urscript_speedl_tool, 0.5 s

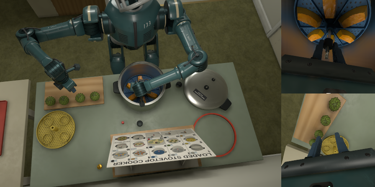R -352 941 368, -1 100 0, 78 0 -63, 38. L 17 1067 424, 7 91 42, -99 1 15, 25. Base. Camera 1962, 1 94 34, 100 -1 0

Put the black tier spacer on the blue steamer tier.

speedl(in_tool([0.000, 0.000, 0.000, 0.00, 0.00, 0.00]), a=5) # right
rq_move(167) # right
speedl(in_tool([0.030, 0.000, 0.066, 0.00, 0.00, 0.00]), a=5) # left
rq_move(221) # left
set_base([0.000, 0.000, 0.000])
